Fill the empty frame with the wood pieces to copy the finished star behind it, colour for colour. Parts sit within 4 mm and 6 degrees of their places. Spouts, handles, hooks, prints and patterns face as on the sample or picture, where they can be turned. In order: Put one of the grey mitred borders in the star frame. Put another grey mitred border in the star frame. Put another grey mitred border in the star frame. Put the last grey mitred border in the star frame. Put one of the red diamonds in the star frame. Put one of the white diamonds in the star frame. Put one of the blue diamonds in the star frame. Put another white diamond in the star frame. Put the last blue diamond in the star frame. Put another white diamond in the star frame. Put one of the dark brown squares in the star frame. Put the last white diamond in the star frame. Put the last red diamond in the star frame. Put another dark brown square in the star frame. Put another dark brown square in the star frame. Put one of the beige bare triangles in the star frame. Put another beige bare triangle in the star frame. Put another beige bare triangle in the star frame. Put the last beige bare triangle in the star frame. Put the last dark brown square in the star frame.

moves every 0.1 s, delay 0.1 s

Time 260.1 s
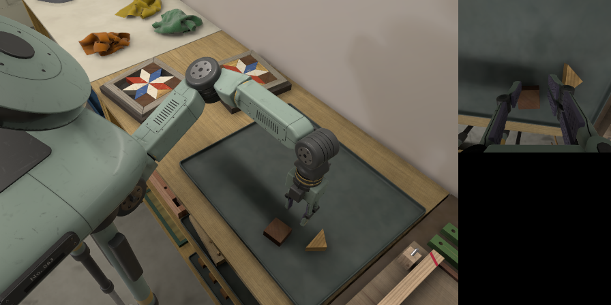C549 R547701369498600500571501430047e488647436

R524506472
R517509481
R509510490
R504506497
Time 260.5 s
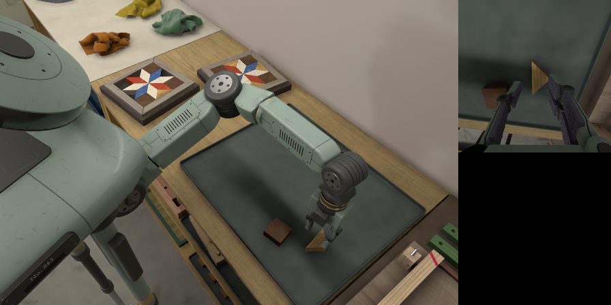C549 R557703356498600500571501430047e499648424

R501502500500500499500
hold
hold
hold
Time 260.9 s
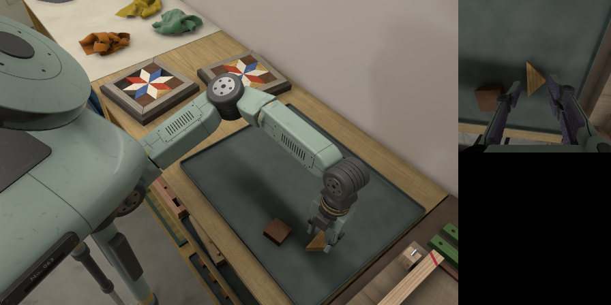C549 R558705355500600500571501430047e500648423

hold
R501504500
R502509500
R502512500
R501512500
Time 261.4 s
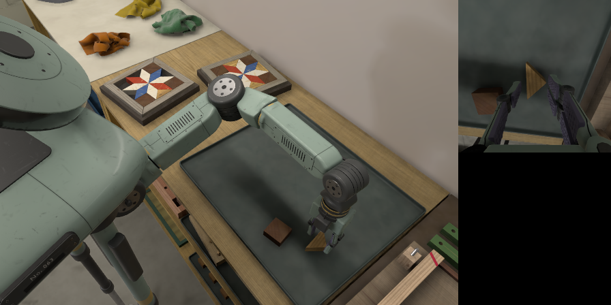C549 R559708355500600500571501430047e500649423

R500508500
R500505500
Re501505501
hold
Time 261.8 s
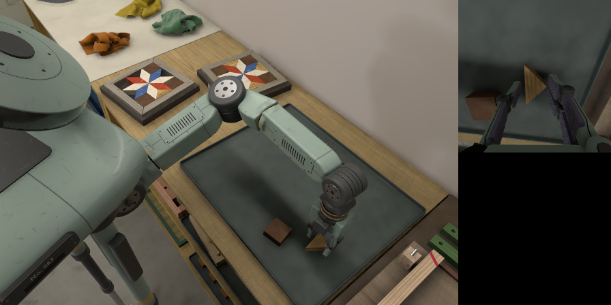C549 R559711355500600500571500430047e501651423

hold
R500500500500500500460
R500500500500500500460
R500500500500500500460
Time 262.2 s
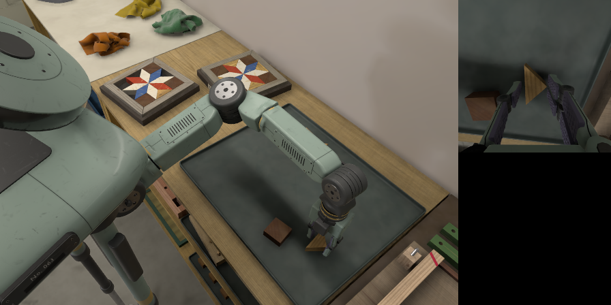C549 R559711355500600500571500430046e501652424

R500500500500500500460
hold
hold
hold
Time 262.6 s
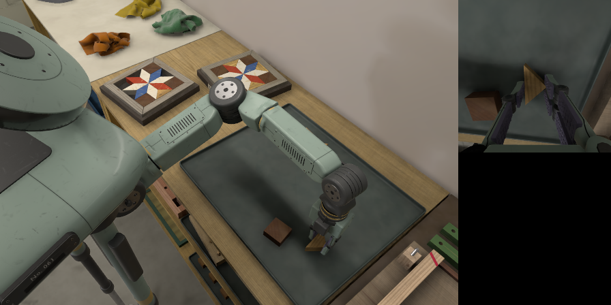C549 R559711355500600500571500430034e501652424

hold
hold
hold
R500490500
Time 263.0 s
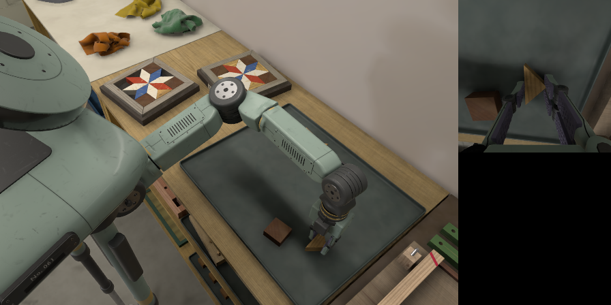C549 R559711355500600500571500430034e501652424

R499480501
R494470508
R486466517
R476473528
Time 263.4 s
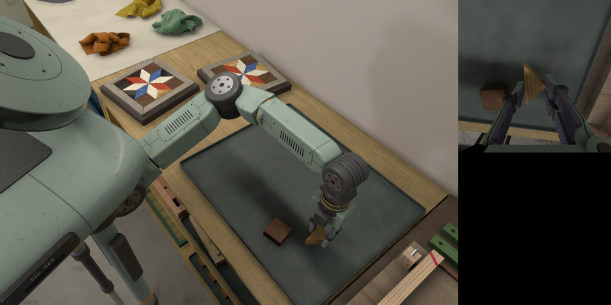C549 R557701357500600500571500430034e499648424

R468483537
R464492542
R464496543
R464499542e459505533
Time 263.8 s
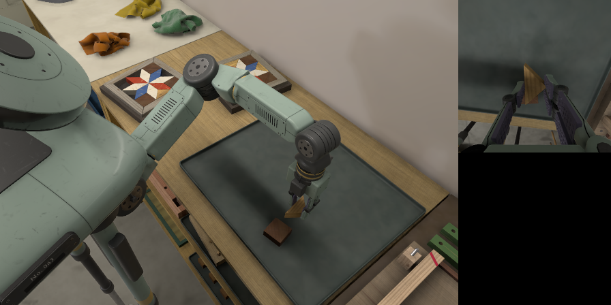C549 R544694373501600500571500430034e485644437

R463500543e456508532
R463501543e453508529
R462500544e450509526
R463500543e450510522
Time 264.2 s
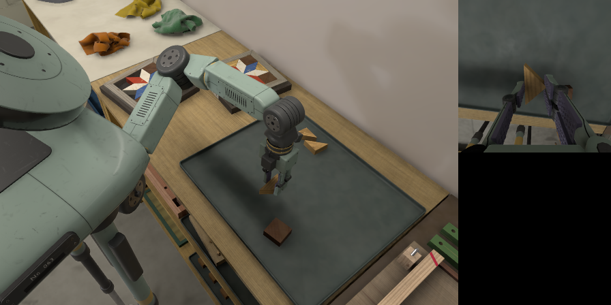C549 R528694391500600500571500430034e465646451

R463501543e448512519
R464501542500499501500e449513515
R463500543e446512511
R463499543e441500503
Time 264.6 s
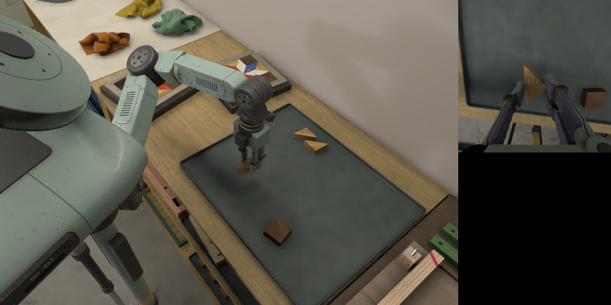C549 R512694410500600500572500430034e443651460

R464500542e442499499
R463500543e441498494
R464500543e444498490
R465500542e449501488
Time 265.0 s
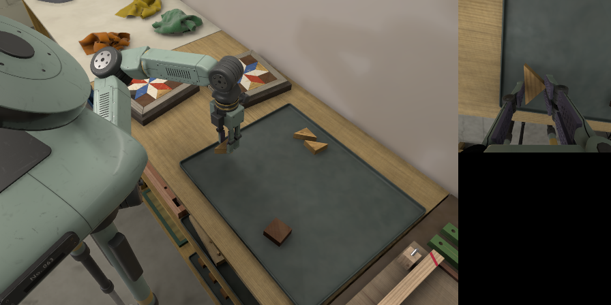C549 R496694428500600500572500430034e417652460

R464500542e451496483
R463500543e454498482
R464499542e461504484
R464500543e464499481
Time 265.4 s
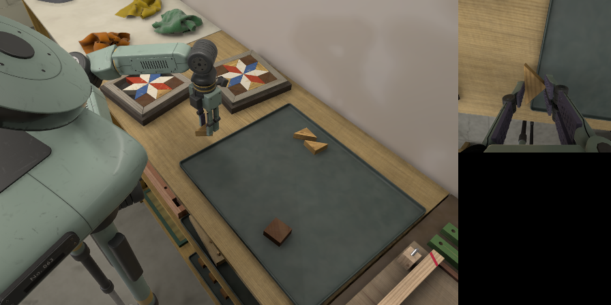C549 R483694444500600499572500430034e395652453

R464500543e467497480
R464499542e473503484
R464500542e477496482
R464500542e480494483
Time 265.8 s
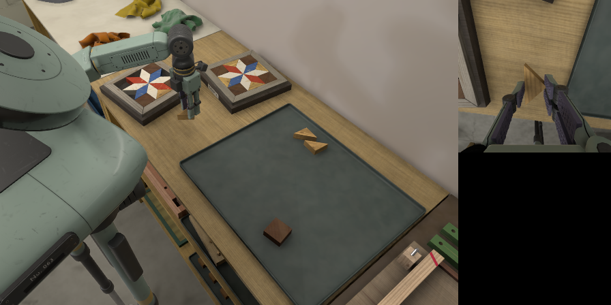C549 R465694465500600499572499430034e381653446

R464499542
R464500543
R464501542
R464500542e494497493
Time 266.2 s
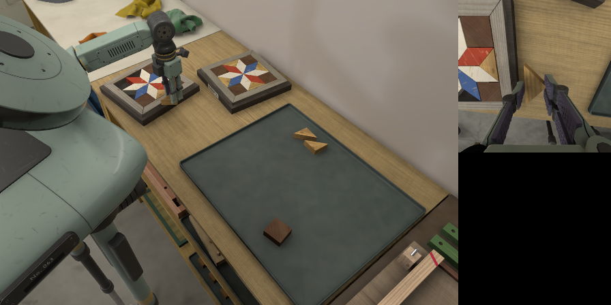C549 R450694484500600499572499430034e374653441

R464500543e497490493
R464499543e500493497
R464499543
R464500543
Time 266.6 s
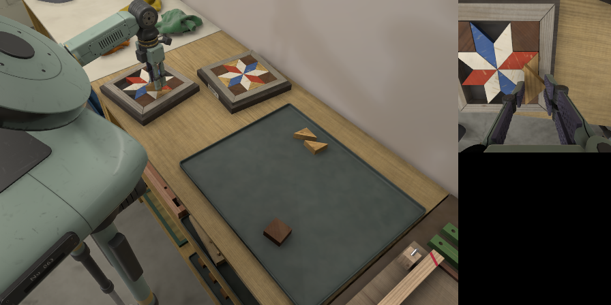C549 R434694502500600499572499430034e372652439

R464501544
R465502543
R468504540
R472507535502499501500
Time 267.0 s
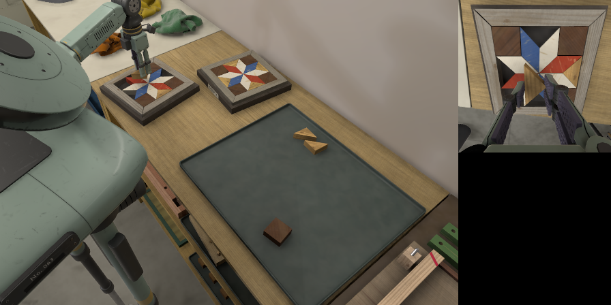C549 R418694520500600499572499430034e376654442

R477510529
R487512519
R494512510
R500508503
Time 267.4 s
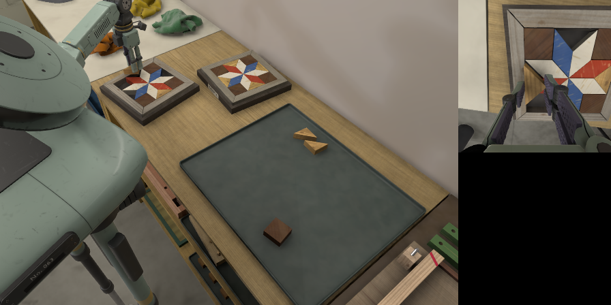C549 R409698530500600500573500431034e380656447

hold
R501500500
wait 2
R501501500
R501503500
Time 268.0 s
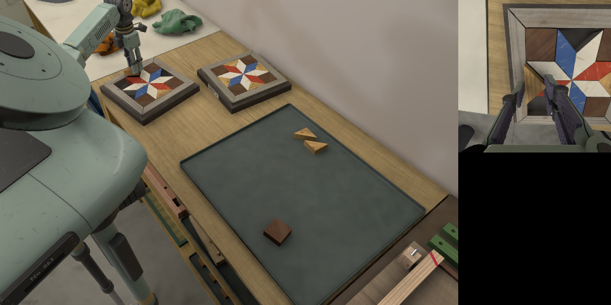C549 R409700531499600500572501431034e380657447

R501506500
R500507500
R500508500
R500509501
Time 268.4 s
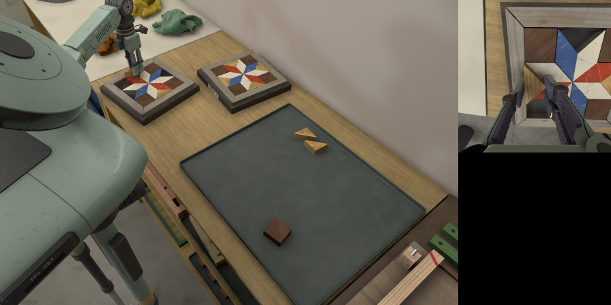C549 R409702531499600500572501431034e380658447

R500508501
R500506501
R500504500
R500503500
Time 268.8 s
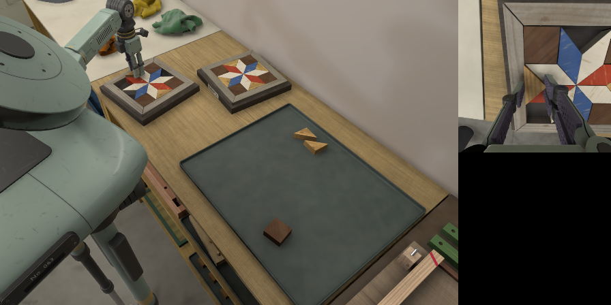C549 R409705531499600500572501431034e380660447

hold
hold
hold
R500500500500500500510
R500500500500500500506
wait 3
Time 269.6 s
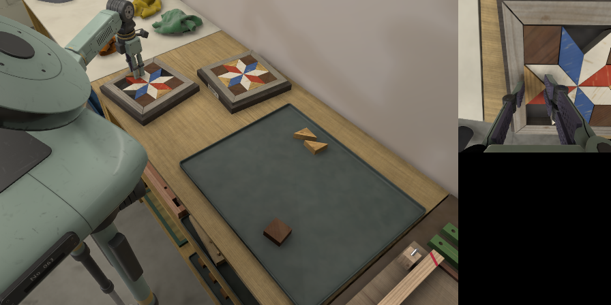C549 R409706531499600500572501431034e379660447

hold
hold
hold
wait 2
R504493498500501500500
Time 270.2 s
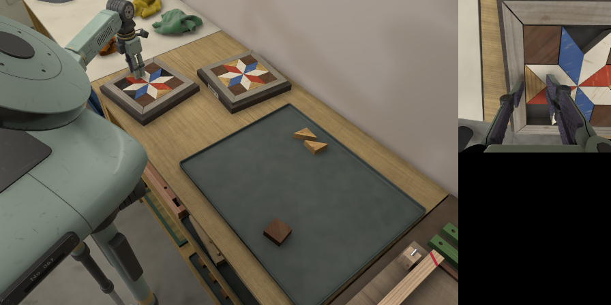C549 R409706531499600500572501431040e379660447

R509486495500502500500
R522485487500504500500
R535489480500507500500
R543493476500508500500
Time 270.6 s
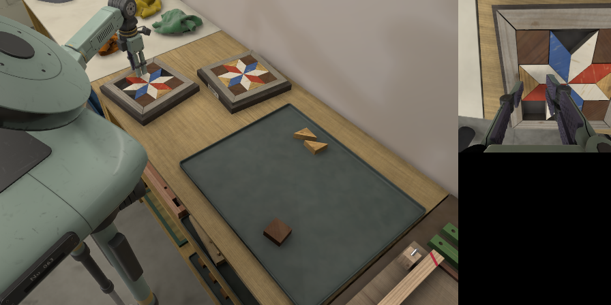C549 R414702528499600501570501429040e379658447

R547496474499509500500
R547499474499509499500
R548500474499509499500
R547500473499508500500
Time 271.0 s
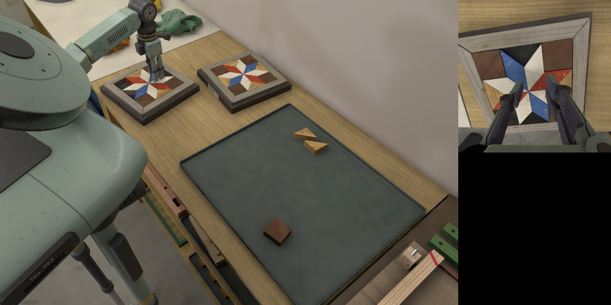C549 R433700517499600501560501420040e380656446

R548501473500509500500
R549501473500509499500
R548500473499509499500
R546500474499509500500
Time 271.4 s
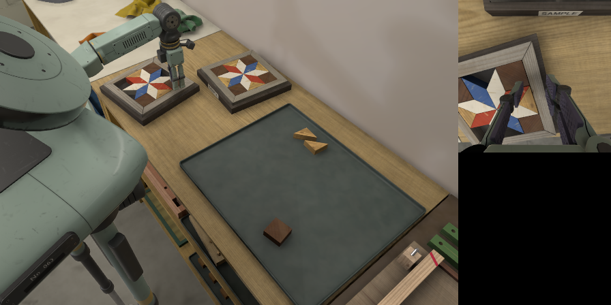C549 R454700506499600501549501413040e385655449

R546500474500509500500
R547500474500508499500
R547500474499508499500e526502512
R548500473499509500500
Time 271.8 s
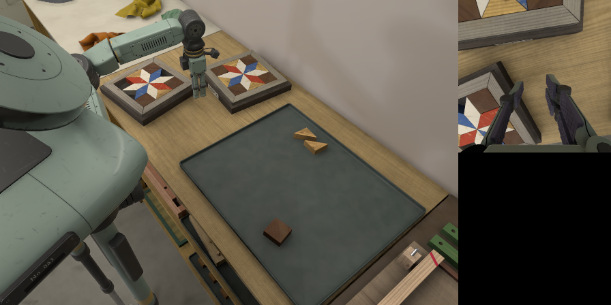C549 R474700494499600501538501407040e395653454

R547501473500509500500
R548500473500509500500
R546500474500509499500
R546501474500509499500
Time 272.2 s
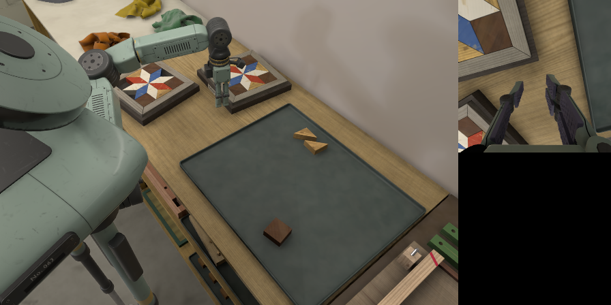C549 R495700483499600500525501403040e409653459

R546501474500508500500
R548500474500508500500
R548500474500509499500
R547500473500509499500
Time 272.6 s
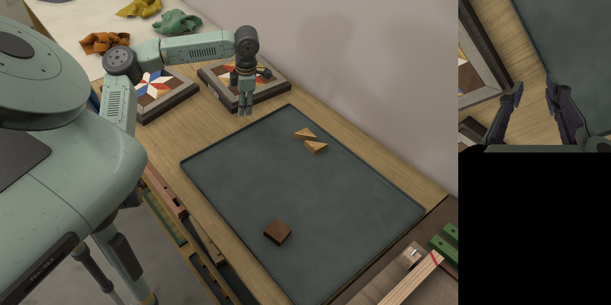C549 R515700471499600500513501401040e427652461

R547500473500509500500
R547500474500509500500
R548500473500509499500
R547501474500509499500
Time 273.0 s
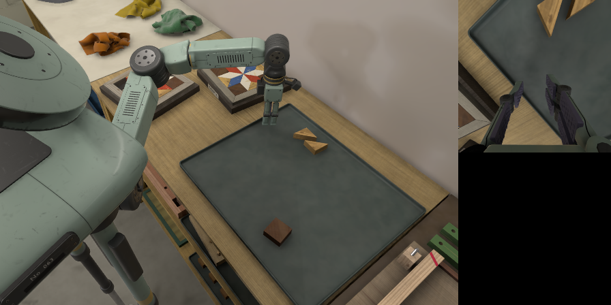C549 R535700460499600500499500400040e447652459

R546501474500509499500
R547502473500509500500
R545503475500508500500
R538504479500507499500
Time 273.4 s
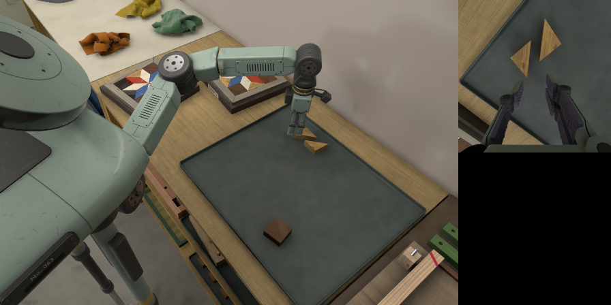C549 R555701448499600500485500401040e467653453

R531506483500506499500
R520509489
R512510494501502499500
R504506498
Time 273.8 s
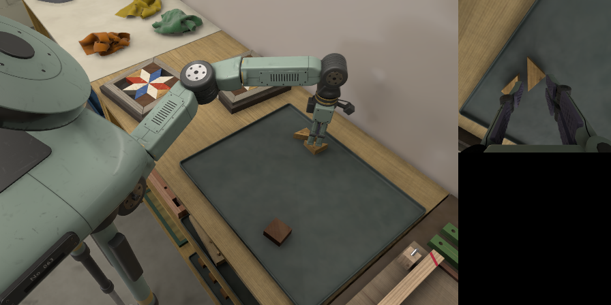C549 R569703440499600500477499403040e480655446

R501502499
hold
hold
R500504500
R501509500500499500500
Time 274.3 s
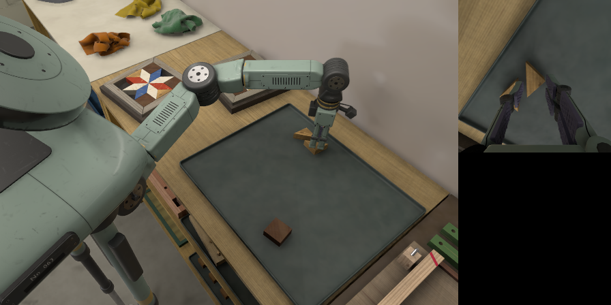C549 R570705440499600501476500403040e481656445

R501512500
R500513499
R500509500
R500505500
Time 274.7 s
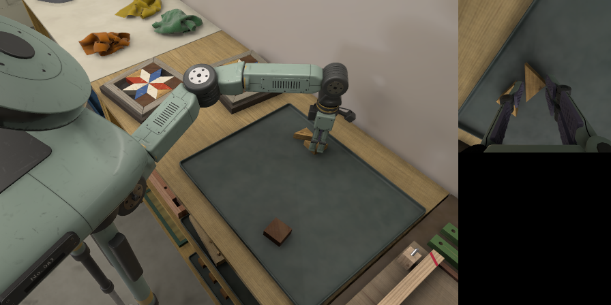C549 R570709439499600501477500403040e481658446

R500501500
hold
R500500500500500500460
R500500500
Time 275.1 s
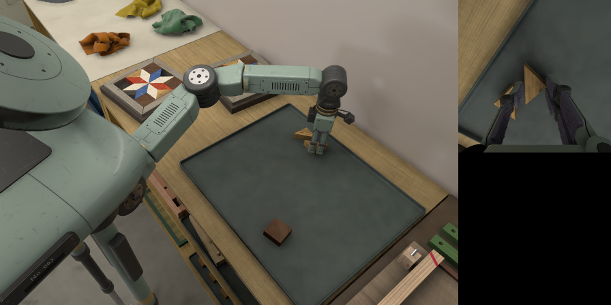C549 R570711439499600501477500403040e481658446

hold
hold
hold
hold
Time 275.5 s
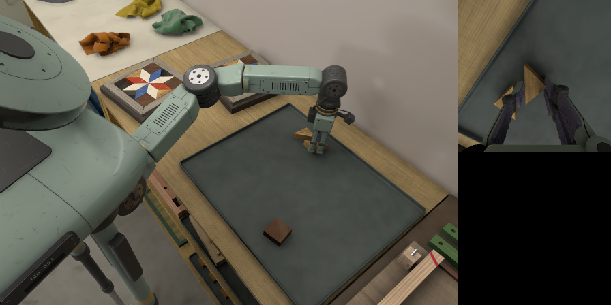C549 R570711439499600501477500403034e481658446

hold
hold
hold
hold
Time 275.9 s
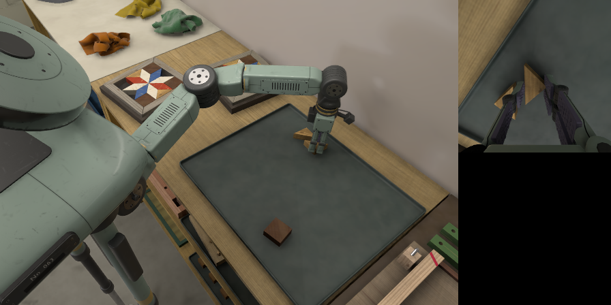C549 R570711439499600501477500403034e481658446

R500490500
R499479501
R491469506500501500500
R481465513499502500500
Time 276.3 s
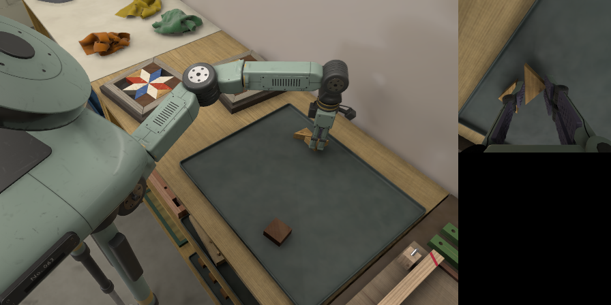C549 R570705440499600501477500403034e481656446

R468472522499504500500
R459483529500505500500
R454493531500505501500
R452497533500505501500
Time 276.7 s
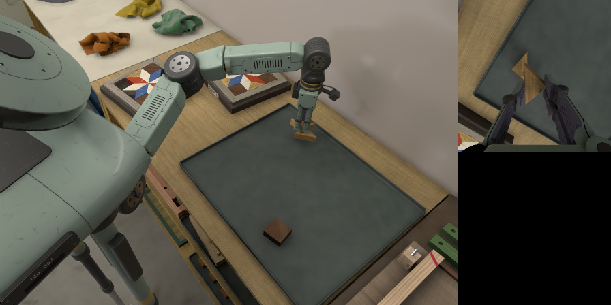C549 R555695450500600501471501404034e469651451

R453499532499506501500
R453500533499506501500
R453500532500505500500
R452500532500505500500e456506509
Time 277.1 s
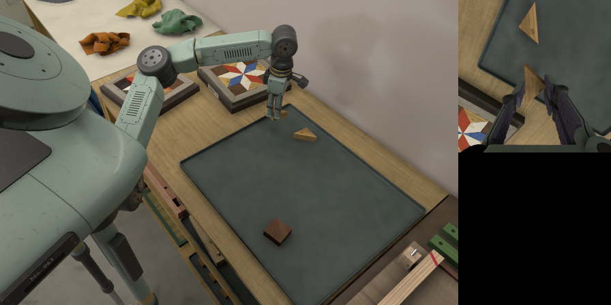C549 R538694462500600500464500407034e449651458

R453500532500505501500e459507506
R454500532500505501500
R453500533500506501500
R454499532500506500500
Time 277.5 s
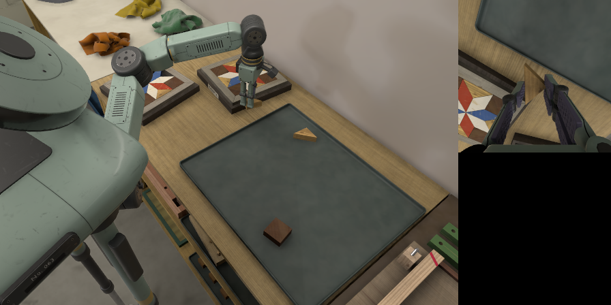C549 R517694476500600500457500410034e430653461

R454500532500505500500
R453500532500505501500e466497494
R452500532500505501500e469491492
R454499532500505501500e471493491
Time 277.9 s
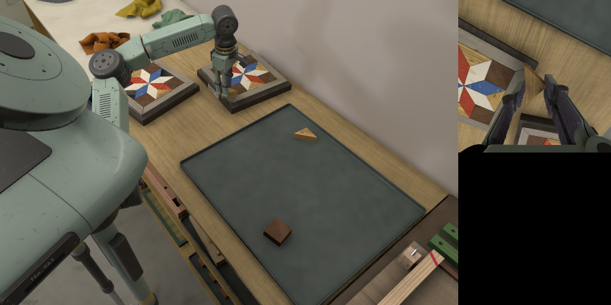C549 R494694492500600500449500414034e414654460

R454499532501505500500e473501493
R453500532501506500500e475505494
R452500533500506500500
R452500533500505501500
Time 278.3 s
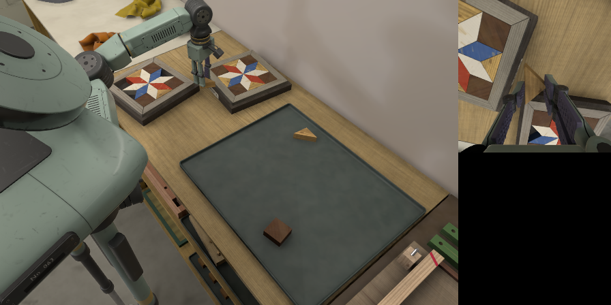C549 R474694506500600500442500419034e403654457

R452500533500505501500
R454500532501505500500
R453502532501505500500
R456504530500505501500
